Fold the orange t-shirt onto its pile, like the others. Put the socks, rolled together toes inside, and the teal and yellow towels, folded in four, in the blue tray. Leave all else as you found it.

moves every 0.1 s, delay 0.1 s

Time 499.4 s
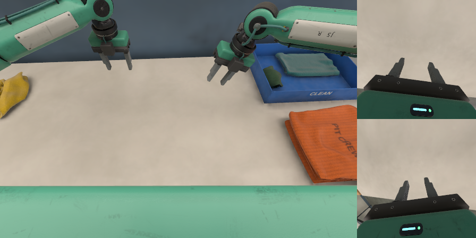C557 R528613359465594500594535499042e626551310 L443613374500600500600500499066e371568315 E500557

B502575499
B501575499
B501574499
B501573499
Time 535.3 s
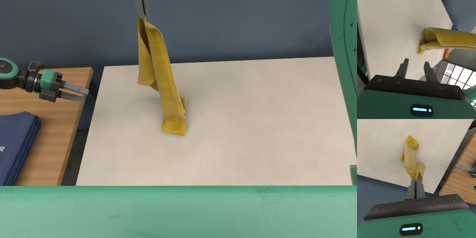C557 R471566374501600499412500452003e552519328 L413627352579560510560420500043e338576260 E500557

R485499504501510501500
hold
hold
R503499499500500500500
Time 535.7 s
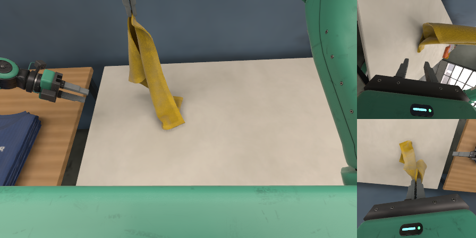C557 R464566377500600500406500466003e544520328 L414627352580560510560420500043e338576260 E500557

hold
hold
hold
hold
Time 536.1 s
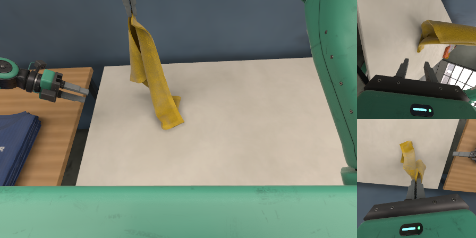C557 R464566377500600500406500466003e543520328 L414627352580560510560420500043e338576260 E500557

hold
hold
hold
hold
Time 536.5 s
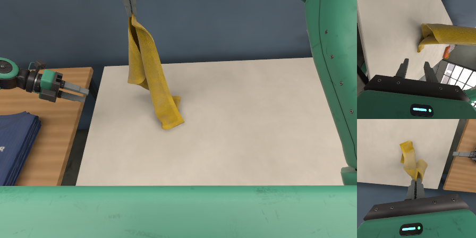C557 R464566377500600500406500466003e543520328 L414627352579560510560420500043e338576260 E500557

hold
hold
hold
hold
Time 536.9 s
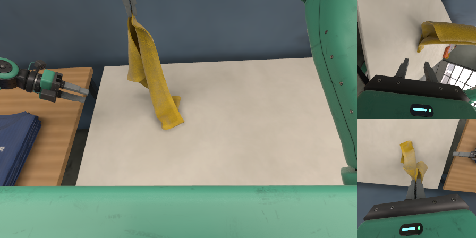C557 R464566377500600500406500466003e544520328 L414627352579560510560420500043e338576260 E500557

hold
hold
hold
hold
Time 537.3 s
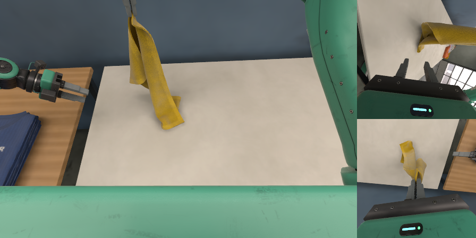C557 R464566377500600500406500466003e544520328 L414627352579560510560420500043e338576260 E500557

hold
hold
hold
hold
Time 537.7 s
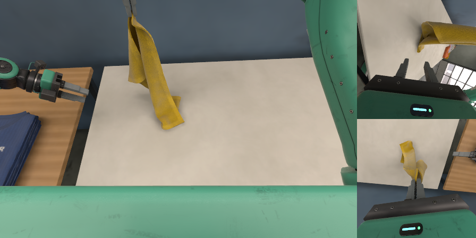C557 R464566377500600500406500466003e544520328 L414627352579560510560420500043e338576260 E500557

hold
hold
hold
hold
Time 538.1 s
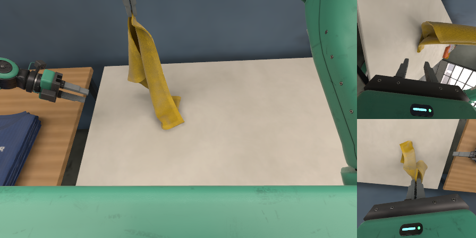C557 R464566377500600500406500466003e544520328 L414627352579560510560420500043e338576260 E500557

hold
hold
hold
hold
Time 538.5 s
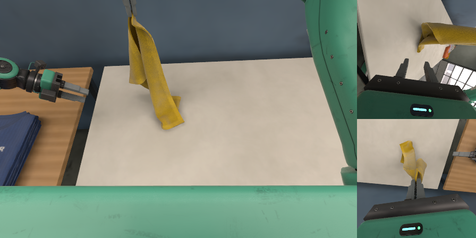C557 R464566377500600500406500466003e544520328 L414627352579560510560420500043e338576260 E500557

hold
hold
hold
hold
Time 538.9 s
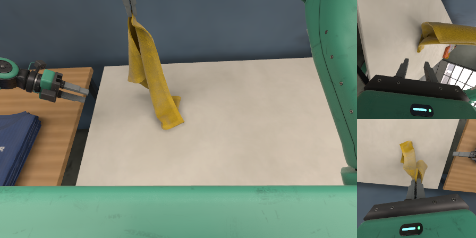C557 R464566377500600500406500466003e544520328 L414627352579560510560420500043e338576260 E500557

hold
L508491500506497504500
L515483501511493508496
L518478501513492510500
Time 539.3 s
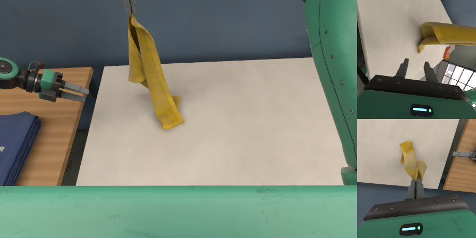C557 R464566377500600500406500466003e544520327 L415626352578561513562421499043e338576259 E500557

L518478501513492511500
L518479501514492510500
L518480501514492509496
L517479501513492510500
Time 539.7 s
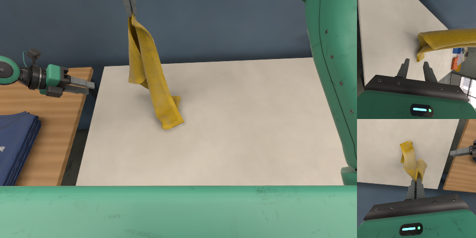C557 R464566377500600500406500466003e543520328 L422617353565567535574433492039e336570256 E500557

L517478501513492510497
L518478500513492510500
L517478500513492510500
L517478501513492510500
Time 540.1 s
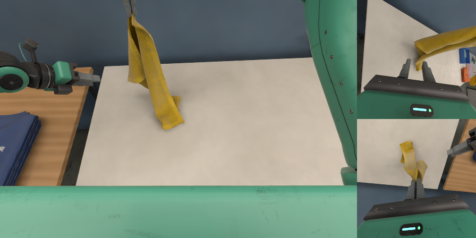C557 R464566377500600500406500466003e543520328 L429608354550567555584446490032e336570257 E500557

L517477502514492510496
L517477501514492510500
L517477501513492510500e512514532
L519479505513492510500e516516539
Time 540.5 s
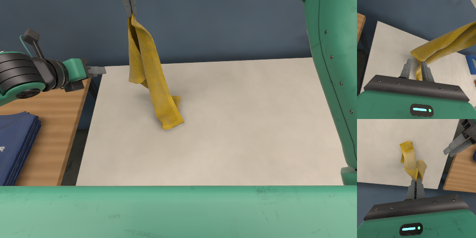C557 R464566377500600500406500466003e543520328 L436598355533560573592461491028e339575266 E500557

L521482508513492510500
L522483509513493509500
L521483509513493509497
L521483509512492510500
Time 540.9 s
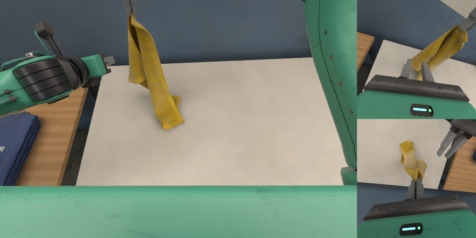C557 R464566377500600500406500466003e543520328 L444590358516547587597476495028e348583284 E500557

L522482509512492510500
L523482508513492509500
L522482508513492509500
L522483507512493510500
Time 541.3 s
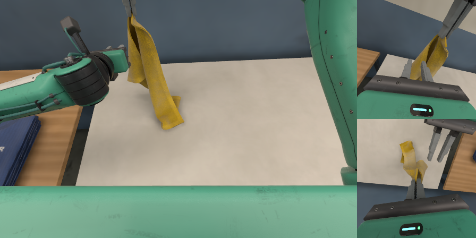C557 R464566377500600500406500466003e543520328 L453583362500531595599490504025e364589302 E500557

L521483507512493509500e531497529
L513489503508496505500
L505495500
hold
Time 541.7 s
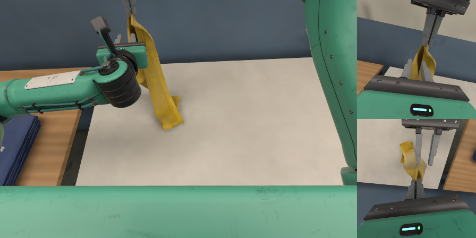C557 R464566376500600500406500466003e542520327 L460577365488515598599500512025e376589314 E500557

hold
hold
hold
hold
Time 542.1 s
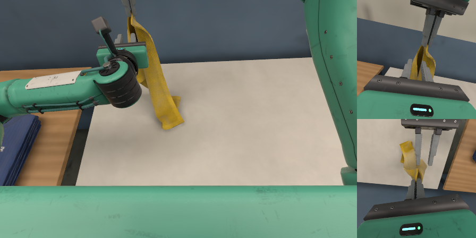C557 R464566376500600500406500466003e543520328 L460577365488515598599500512025e377589314 E500557

hold
hold
hold
hold
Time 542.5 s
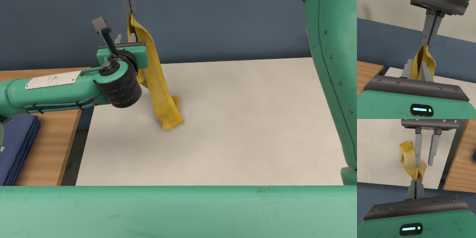C557 R464566377500600500406500466003e543520327 L460577365488515598599500512025e377589314 E500557

L500500504
L498501510
L496501513
L496501513
